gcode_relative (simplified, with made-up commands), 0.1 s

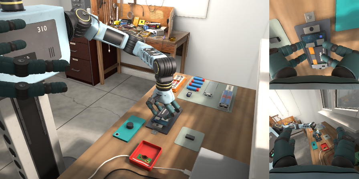R 454 -185 430, 14 98 -11, 94 -17 -28, 112, tips 19 -66 131, 19 66 131, -19 66 131, -19 -66 131. L 476 267 35, 5 0 -100, -99 15 -5, 35, tips 19 26 110, 19 -26 110, -19 -26 110, -19 25 110. Base. Camera 740 -343 531, -48 73 -49, 83 55 1

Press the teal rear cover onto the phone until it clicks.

T2 G91 G1 X-6.7 Y-10.2 Z0.1 A1.1 B-1.8 C-7.9 S35.4
